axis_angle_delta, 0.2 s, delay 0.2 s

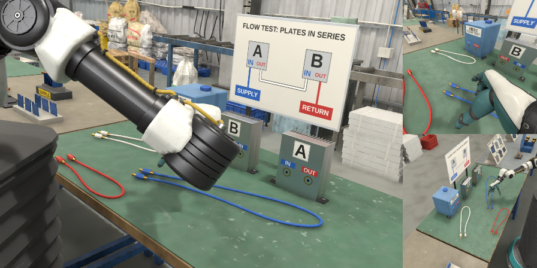R 413 -315 923, 5 56 -83, 100 -9 0, 72, tips 15 -12 123, 16 105 124, 6 44 74, -10 40 66, -21 39 60. Base. Camera -581 -549 1347, 94 14 -33, 17 -98 7

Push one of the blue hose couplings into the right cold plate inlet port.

position: -0.1 1.3 -2.3; rotation: 0.02 -0.01 -1.00 1.9; gripper: 5.5; thumb: 0.0 1.4 0.1; index: -0.1 -1.1 0.1; middle: 0.0 0.0 0.0; ring: 0.0 0.0 0.0; little: 0.1 0.0 0.0
base: 0.0 0.0 0.0
